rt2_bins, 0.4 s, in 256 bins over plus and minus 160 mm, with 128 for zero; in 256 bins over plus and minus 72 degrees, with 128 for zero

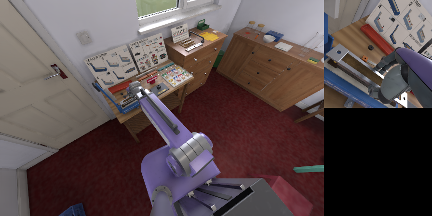R 658 122 109, 0 0 -100, 98 22 0, 31, tips 14 22 122, 24 68 123, 7 68 123, -8 29 65, -17 31 57. Base. Camera 20 141 831, 49 -23 -84, -43 -90 0

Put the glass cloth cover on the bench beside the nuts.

0 156 132 129 128 128 128 210 128 127 129 128 128 128 128 128 128 128 128 128 128 128 128 128 128 128
